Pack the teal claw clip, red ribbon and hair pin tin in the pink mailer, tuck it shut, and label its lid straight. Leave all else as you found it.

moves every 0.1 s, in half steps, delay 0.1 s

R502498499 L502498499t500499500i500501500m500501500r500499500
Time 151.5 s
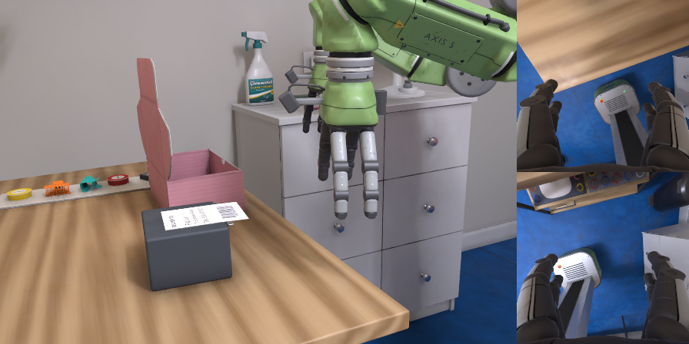C515 R533549507494600498480500598126t518426647i518574647m482574647r482426647e605518491 L526549405496600504499496600126t518574647i518426647m482426647r482574647e603506403

L503496495501496502500t500494500i500506500m500506500r500494500
L505494488499490504500t500488500i500512500m500512500r500488500
L505492477499480509500t500489500i500511500m500511500r500489500
R504498499 L504488467499472511500t500491500i500511500m500511500r500489500
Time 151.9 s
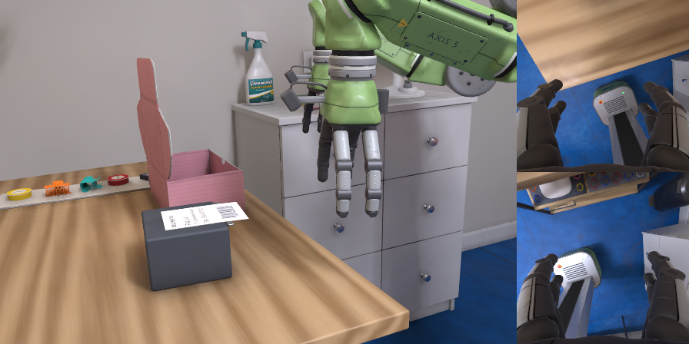C515 R532549507494600498480501598126t518426647i518574647m482574647r482426647e605518491 L526548403494600503493497600113t518565647i518435647m482435647r482565647e603506403

L505486463500468513500t500494500i500511500m500511500r500489500
L505484463500466513500t500495500i500511500m500511500r500489500
L506484460500464513500t500495500i500511500m500511500r500489500
L504484461502464512500t500493500i500511500m500511500r500489500
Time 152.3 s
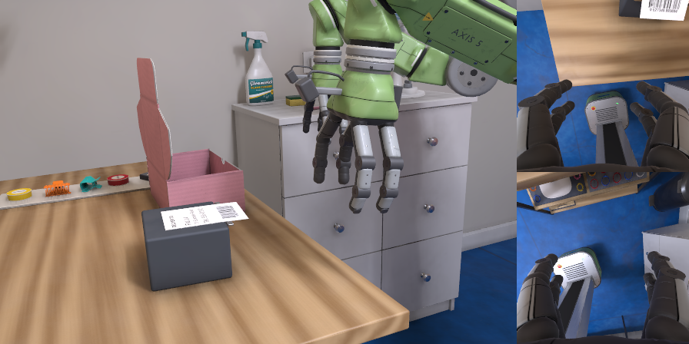C515 R533548507494600498480501598126t518426647i518574647m482574647r482426647e605518491 L526545395484599500470495595092t518556647i518449647m482449647r482552647e607509401

L504484461505466509500t500492500i500511500m500511500r500489500
L504484461507466508500t500492500i500512500m500512500r500488500
L506484458507464508500t500491500i500512500m500512500r500488500
L506484458509466508500t500491500i500512500m500512500r500488500
